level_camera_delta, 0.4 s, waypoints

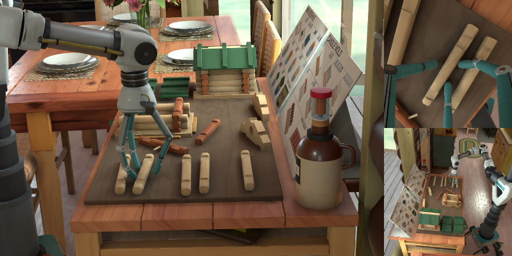R -139 591 1325, 0 100 0, -100 0 9, 46, tips 0 -29 199, 25 15 199, -26 15 200. Base. Camera 620, -2 35 94, 100 4 0

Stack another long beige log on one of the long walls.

R500500500500500500490t500507503i496498501m504497500 B500500500
